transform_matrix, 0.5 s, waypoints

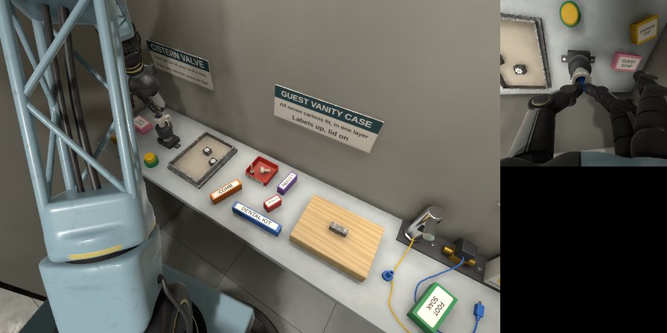R 621 467 170, 15 8 -98, 16 98 11, 0, tips 0 -12 174, 30 95 176, 0 10 177, -30 95 176. Camera 102 -169 745, 55 29 -78, 41 -91 -5
matrix: -0.975 0.162 0.152 0.621 0.176 0.981 0.084 0.467 -0.135 0.109 -0.985 0.170; gripper: 0.000; thumb: 0.000 -0.012 0.174; index: 0.030 0.095 0.176; middle: 0.000 0.010 0.177; ring: -0.030 0.095 0.176

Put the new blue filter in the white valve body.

matrix: -0.975 0.162 0.150 0.622 0.176 0.981 0.083 0.467 -0.134 0.108 -0.985 0.168; thumb: 0.000 -0.012 0.175
